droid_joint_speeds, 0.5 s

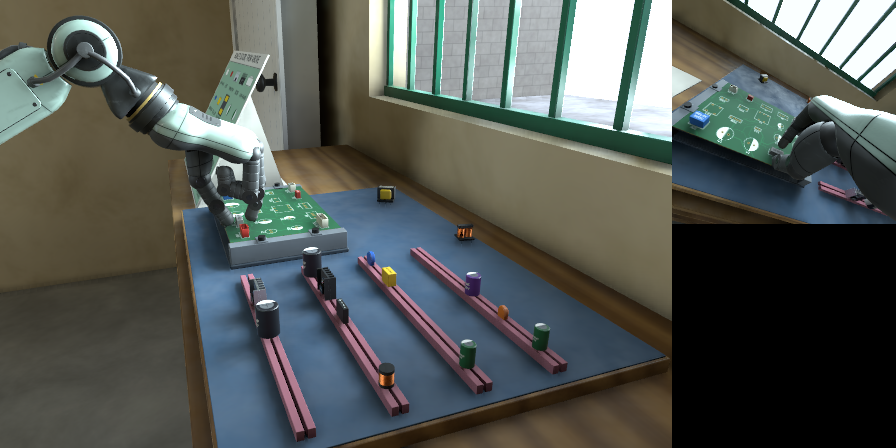R joints -16 -4 122 -6 -75 18, 542 139 68, 10 12 -99, 99 0 11, 5, tips 20 39 149, 22 73 150, 8 53 78, -13 51 69. Torso joints 696. Base. Camera 551 -527 291, 18 92 -35, 98 -19 -2

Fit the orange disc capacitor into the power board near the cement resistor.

[0.14, 0.12, 0.03, 0.10, -0.13, -0.14, 0.93, 0.000, -0.003, 0.000, -0.002, 0.002, 0.000, 0.000, 0.002, 0.007, 0.000, -0.004, 0.010, 0.000, 0.000, 0.000, 0.000]
